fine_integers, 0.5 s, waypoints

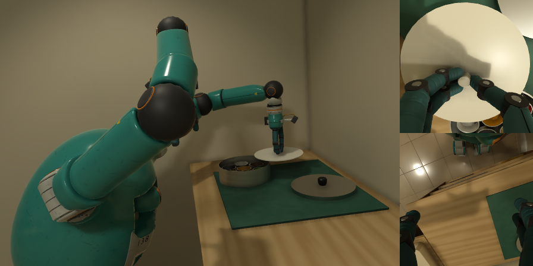R 299 -54 312, 0 0 -100, 0 100 0, 126, tips 0 -75 146, 12 74 147, -12 74 147. L 510 482 106, 2 1 -100, -13 -99 -1, 7, tips 0 12 145, 12 -13 146, -12 -12 147. Base. Camera 531 -819 476, -24 95 -21, 97 22 -10
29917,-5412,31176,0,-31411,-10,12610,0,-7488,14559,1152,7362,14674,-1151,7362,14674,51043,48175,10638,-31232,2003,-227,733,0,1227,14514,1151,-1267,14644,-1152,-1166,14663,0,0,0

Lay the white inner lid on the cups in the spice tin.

29913,-5423,31181,-8,-31420,-7,12610,0,-7487,14559,1151,7360,14675,-1152,7360,14675,40225,43560,10233,-31310,2001,-149,0,0,11,14001,1151,-251,14229,-1152,-211,14316,3,-8,0
